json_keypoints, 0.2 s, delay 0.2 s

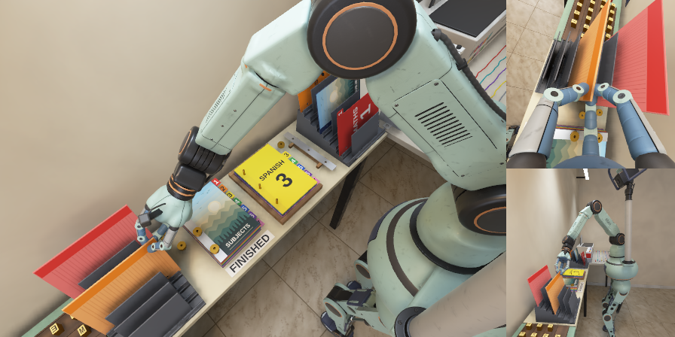R 414 462 187, 7 71 -70, 98 -18 -9, 0, tips 0 -11 146, 5 3 146, -5 3 147. Base. Camera 59 434 803, 45 -35 -82, -68 -73 -6
{"arm": {"points": [406.4, 376.5, 270.9, 404.5, 463.5, 187.6, 424.1, 459.9, 185.8], "thumb": [0.0, -10.9, 146.5], "index": [5.4, 3.5, 146.3], "middle": [-5.2, 3.3, 146.7]}, "base": [0.0, 0.0, 0.000]}

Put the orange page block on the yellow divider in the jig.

{"arm": {"points": [412.1, 369.4, 291.5, 388.7, 460.8, 210.8, 451.7, 449.5, 205.2], "thumb": [0.0, 21.1, 123.5], "index": [-28.6, -16.5, 109.3], "middle": [31.8, -17.7, 107.7]}, "base": [0.1, 0.0, 0.000]}
